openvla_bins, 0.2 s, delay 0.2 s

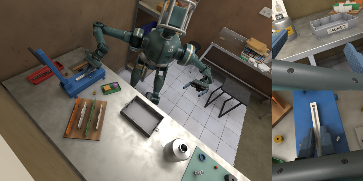R -349 -120 866, -60 79 10, -76 -61 24, 12. L 392 4 883, -80 43 -41, -59 -44 68, 110. Base. Camera 1585, 19 -56 -81

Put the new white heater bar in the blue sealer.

128 128 128 128 127 127 20 128 128 128 128 128 128 255 128 128 128
